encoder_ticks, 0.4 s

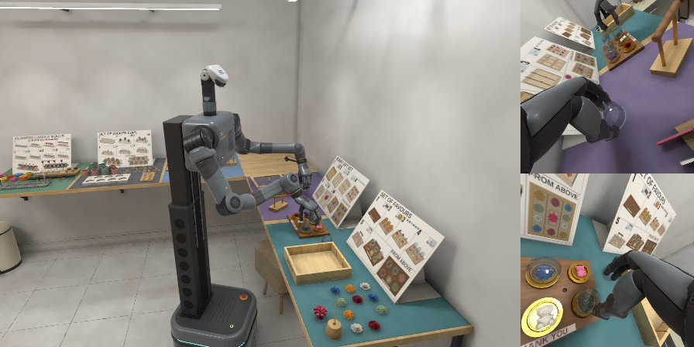R joints 25 14 -57 91 -9 -86 80, 538 -8 86, 0 -2 -100, 95 -30 1, 63, tips 17 7 124, 27 86 125, 6 87 124, -13 40 67. L joints -5 47 7 94 80 -74 -63, 458 436 84, 0 1 -100, -56 83 1, 43, tips 17 -17 124, 26 -78 125, 6 -75 125, -13 -41 57. Torso joints 788. Base. Camera 652 -1449 871, -23 91 -35, 97 24 -1
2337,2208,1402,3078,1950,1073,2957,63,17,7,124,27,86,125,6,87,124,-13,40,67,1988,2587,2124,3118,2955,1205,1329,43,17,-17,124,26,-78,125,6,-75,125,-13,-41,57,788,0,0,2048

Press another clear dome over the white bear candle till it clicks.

2356,2300,1424,3109,2061,1222,2775,64,17,6,124,27,87,125,6,87,124,-13,40,67,2049,2580,2027,3214,2957,1139,1330,27,19,-40,119,25,-66,123,6,-66,121,-13,-42,56,788,0,0,2048
